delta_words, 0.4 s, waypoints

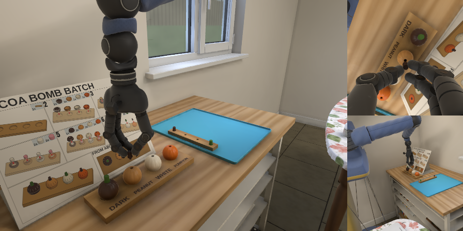R -119 296 509, 0 100 0, -97 0 25, 3, tips 0 -13 177, 15 14 178, -15 10 177. Base. Camera 415, -1 37 93, 100 1 0

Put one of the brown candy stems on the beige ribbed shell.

R down 24 away 1 close 1t500501500i500498500m500500500 B500500500
